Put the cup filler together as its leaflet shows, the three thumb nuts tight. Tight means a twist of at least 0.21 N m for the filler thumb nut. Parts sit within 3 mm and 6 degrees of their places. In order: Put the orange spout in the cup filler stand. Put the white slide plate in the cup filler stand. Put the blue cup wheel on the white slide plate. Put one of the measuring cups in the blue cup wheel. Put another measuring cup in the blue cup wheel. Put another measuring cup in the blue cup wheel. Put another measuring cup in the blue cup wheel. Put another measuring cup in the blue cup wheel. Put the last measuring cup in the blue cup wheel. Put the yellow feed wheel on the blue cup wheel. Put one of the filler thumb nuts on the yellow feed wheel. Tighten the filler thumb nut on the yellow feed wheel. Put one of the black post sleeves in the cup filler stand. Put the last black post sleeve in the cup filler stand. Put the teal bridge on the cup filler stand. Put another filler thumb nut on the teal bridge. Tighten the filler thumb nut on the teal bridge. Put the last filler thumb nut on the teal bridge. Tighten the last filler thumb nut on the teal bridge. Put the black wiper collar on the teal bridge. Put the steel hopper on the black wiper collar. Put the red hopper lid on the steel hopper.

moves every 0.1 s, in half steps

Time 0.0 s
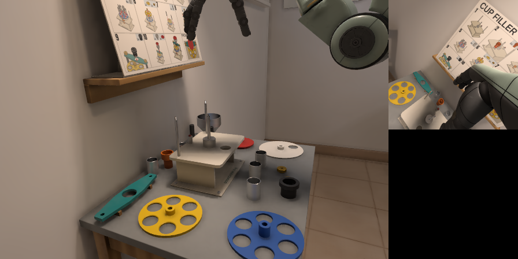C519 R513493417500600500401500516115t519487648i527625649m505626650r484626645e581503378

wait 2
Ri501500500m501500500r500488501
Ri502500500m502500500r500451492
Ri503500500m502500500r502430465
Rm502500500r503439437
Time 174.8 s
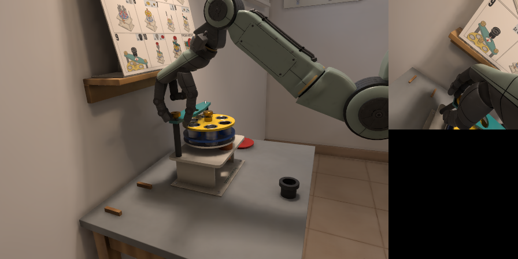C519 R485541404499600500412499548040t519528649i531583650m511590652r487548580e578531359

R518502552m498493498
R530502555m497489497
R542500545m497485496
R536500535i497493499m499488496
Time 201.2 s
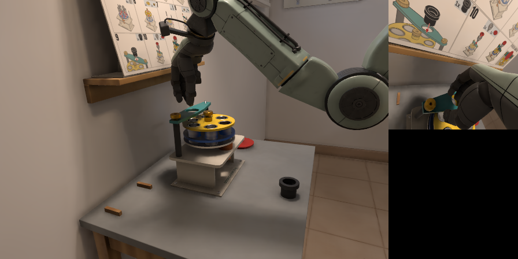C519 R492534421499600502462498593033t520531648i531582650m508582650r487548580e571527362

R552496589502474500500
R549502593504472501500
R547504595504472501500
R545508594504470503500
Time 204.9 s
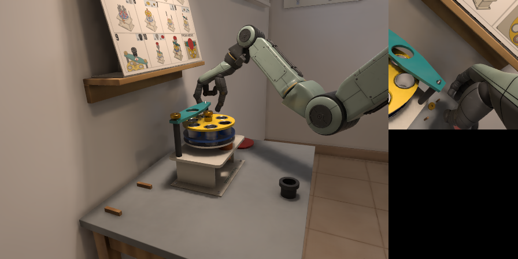C519 R510554470495600505407493535033t520531648i531582650m508582650r487548580e581545399

R500500500e497512506
R500502500e497510504
hold
hold
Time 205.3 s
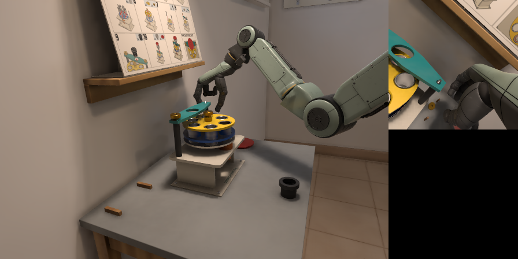C519 R510554470495600505407493535033t520531648i531582650m508582650r487548580e580547400

hold
hold
R496514501500492500500
R491528504500484500500
R486544510500476500500
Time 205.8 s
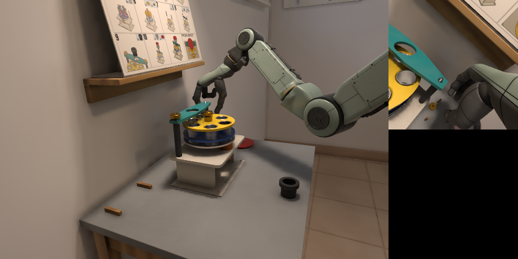C519 R510556470495600505405494531033t520531648i531582650m508582650r487548580e581546401

R484554511502470500500
R480558508502466500500
R478560508502466500500
R478562506502466498500
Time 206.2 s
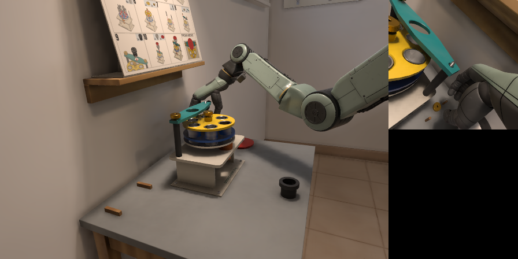C519 R505570472494600504400494505033t520531648i531582650m508582650r487548580e580543404

R479562504502466500500
R479562502502468500500
R482560501502472500500
R486548499502478500500
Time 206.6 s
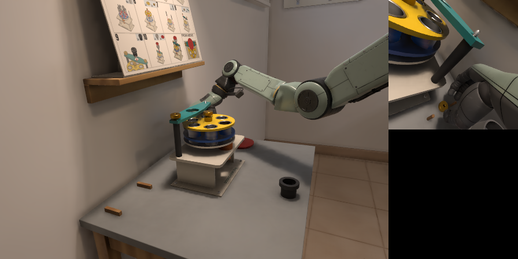C519 R500584473494600503402495481033t520531648i531582650m508582650r487548580e576536408

R490532500502484500500
R494514501
R498504500
hold
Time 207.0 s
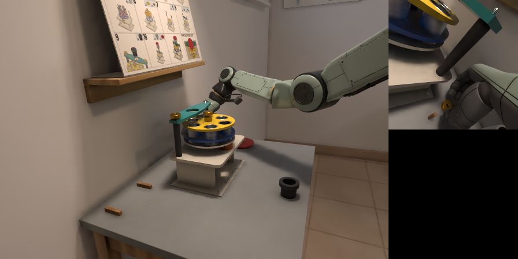C519 R499588473494600504404495474033t520531648i531582650m508582650r487548580e575533410

hold
R502510500
R502522500t500501500i500499500m500499500
R500524500t500504500i500495500m500495500
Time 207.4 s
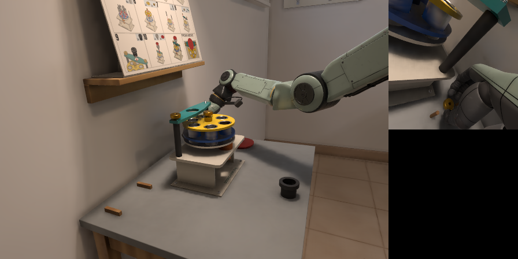C519 R499590473494600504404495474033t520531648i531582650m508582650r487548580e575533410

R500520500t500507500i500492500m500492500
R500512500t500510500i500490500m500490500
R500504500500498500500t500503499i499499499m500499499r500500499
Rt501508498i499498499m500498498r500500497
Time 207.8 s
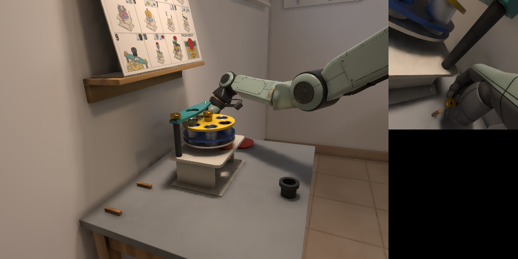C519 R499593473494600504404495473022t520535649i531576650m508576650r487548579e575532411

Rt501514496i499495498m500496497r500500496
Rt501516496i499493498m500494498
Ri499492498m500493498r500500496
Rt501515496i499491498m499492498
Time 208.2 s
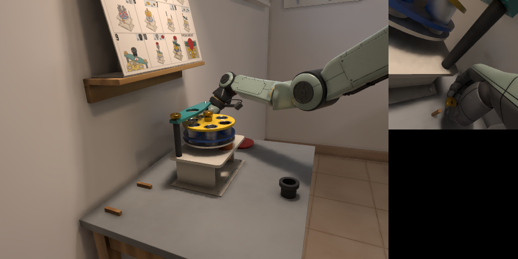C519 R499593473494600504404495473019t520538648i531576650m508576649r487548575e575532411

Rr500500497
Rr500501497
R500494498r500501497
R500476498500502500500
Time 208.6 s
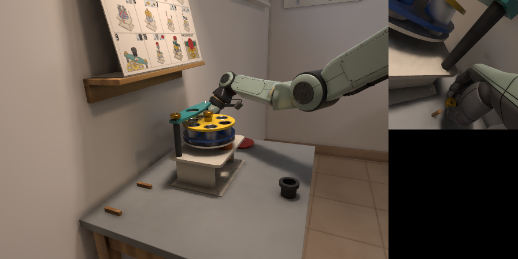C519 R499592473494600503404495473019t520537648i531575650m508575650r487549571e575532411

R502454498500506500500r500501497
R504434499500512502500
R509424498500520502500
R513422496500528500500m500493497r500502499
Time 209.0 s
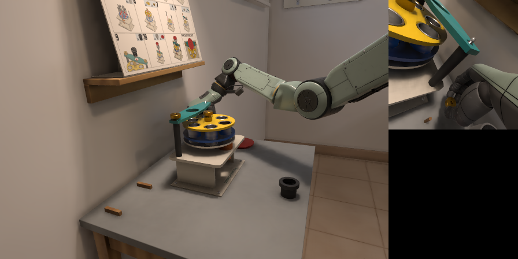C519 R500579473493600504402494482019t520537648i531575650m508575650r487550568e577537408

R517424495500532500500
R522428492500534500500
R529430489500534500500
R535426488500534500500
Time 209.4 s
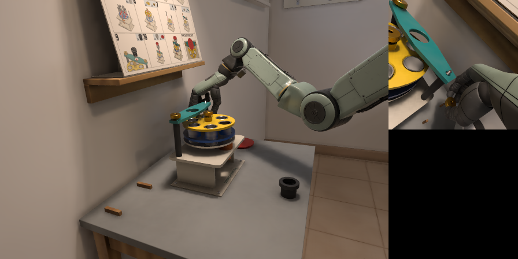C519 R506561471494600507401493511019t520537648i531575650m508575649r487552568e579543403

R539420489498534500500
R541418488498532500500
R534420484500528500500
R519428475500522500500
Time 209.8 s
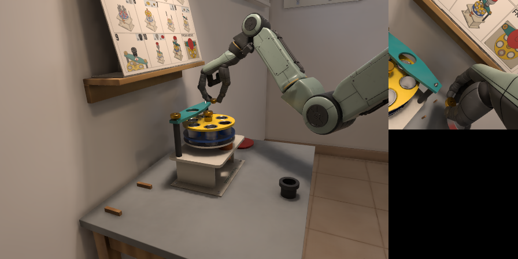C519 R514543467495600508406492534019t520537648i531575650m508575649r487552568e581545402

R505442464498514498500
R494456456498510498500
R482472454498506498500
R473492462498504498500
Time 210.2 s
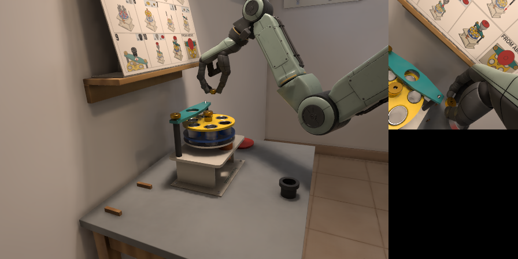C519 R513535459496600508409493540019t520537648i531575650m508575649r487552568e577545400

R464508475498502498500
R466516487
R474516497500500498500
hold
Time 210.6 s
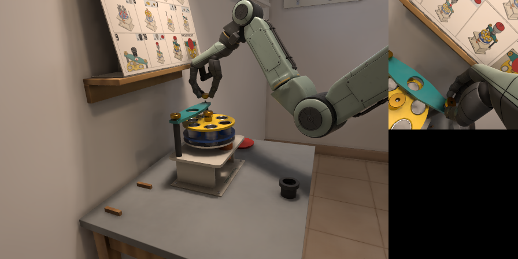C519 R506538456498600507409495541019t520537648i531575650m508575649r487552568e573545397

hold
hold
hold
hold
R500502500
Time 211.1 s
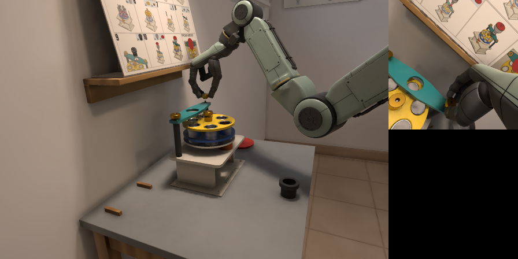C519 R506538456497600507409495541019t520537648i531575650m508575649r487552568e573545397

Re503496494
Re505492493
Re508488491
Re508488489
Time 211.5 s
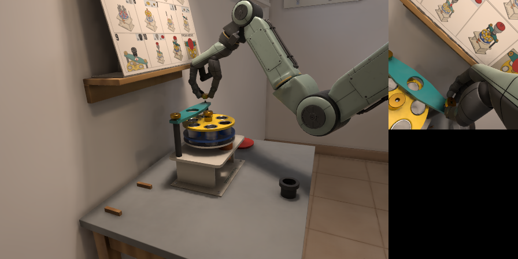C519 R506538456497600507409495541019t520537648i531575650m508575649r487552568e574543396

Re510486488
Re511484486
Re511480484
R500502498e514478482
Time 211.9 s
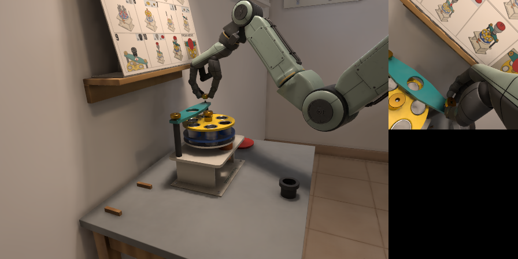C519 R506538456497600507409495541019t520537648i531575650m508575649r487552568e576540393

Re514476482
Re514476482
Re513476484
R500500500e513476486
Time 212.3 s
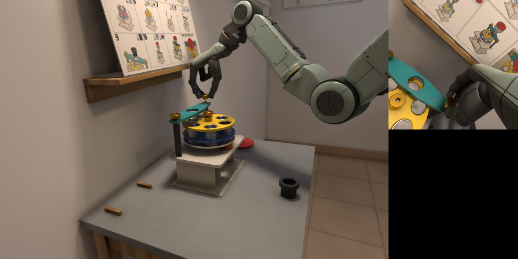C519 R506539455498600507409495541019t520537648i531575650m508575649r487552568e579534389

Re511476486
Re511474486
Re511474486
R500498500e510476488
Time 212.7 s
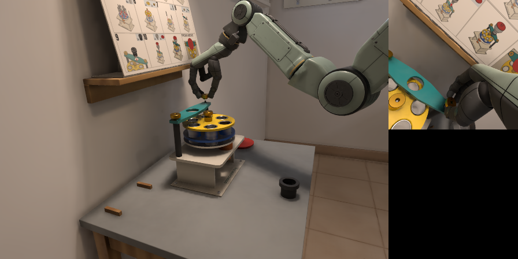C519 R506538456497600507409495541019t520537648i531575650m508575649r487552568e581528386

Re508482491
Re505486493
Re505488495
R500496500
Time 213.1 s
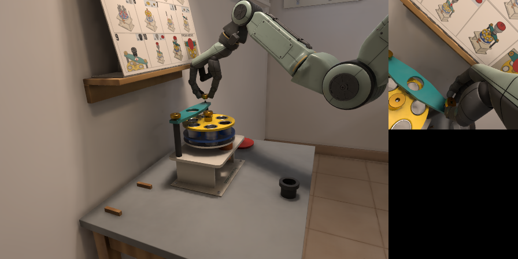C519 R506538456497600507409495541019t520537648i531575650m508575649r487552568e583525384

hold
hold
hold
R500500500498500500500t501516495i498491497m500494498
R500502500
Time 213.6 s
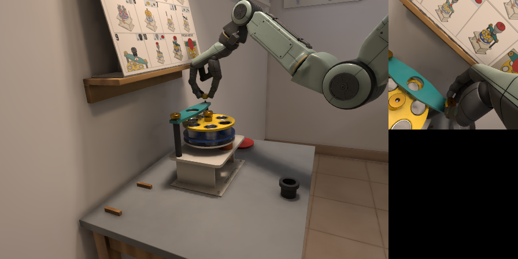C519 R506538456498600507409495541019t520537648i531575650m508575649r487552568e583524384

R500506500498500500500
R500508500498500500500
R500510500498500500500
R500510500
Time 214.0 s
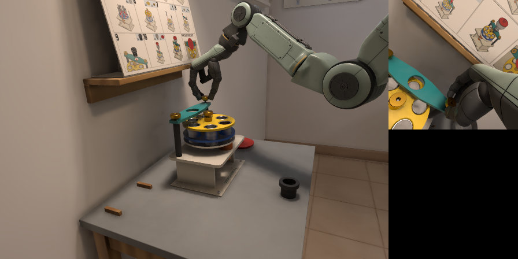C519 R506540456498600505409496541019t519537648i531575650m508575650r487552568e583524385

R500506500
hold
hold
R500502500500532500500
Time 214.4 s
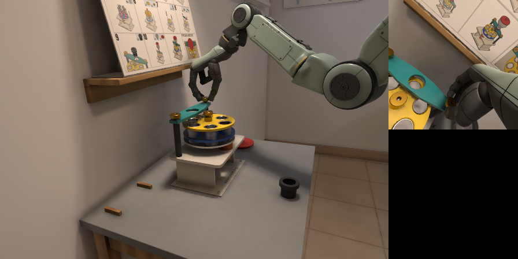C519 R506541456498600505410496544019t519537648i531575650m508575650r487552568e583525384

R500502500500564500500
R500502500500576500500
R498502500500578500500
R498502500500576498500
